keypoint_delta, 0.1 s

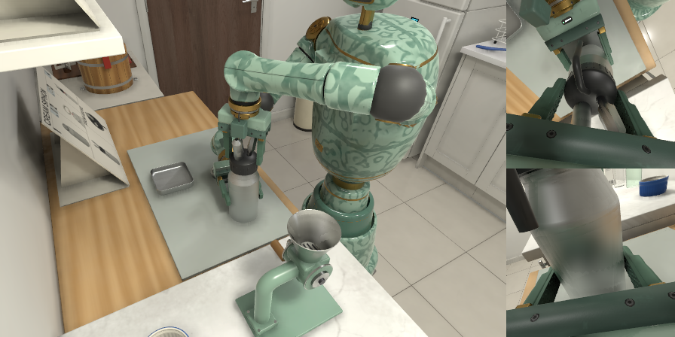R -7 619 641, 30 18 -94, -95 1 -31, 78. L -9 486 645, 0 100 -1, 94 0 -33, 68. Base. Camera 694, 2 63 78, 100 -3 0

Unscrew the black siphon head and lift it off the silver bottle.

R500501500490500497510499503 L500500499494499541506499460
